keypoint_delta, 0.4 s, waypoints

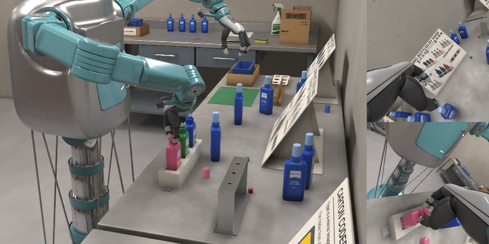R -34 504 1249, 0 100 -1, -32 1 95, 19, tips 14 28 124, 21 63 125, 4 62 125. L 190 341 1713, 0 100 0, -85 0 52, 48, tips 15 -15 124, 21 -78 125, 4 -78 125. Base. Camera 649, 0 34 94, 100 1 0

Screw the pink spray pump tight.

R500500499479500515523500486t504520494i499486495m501493497 L500500500500500500500500500
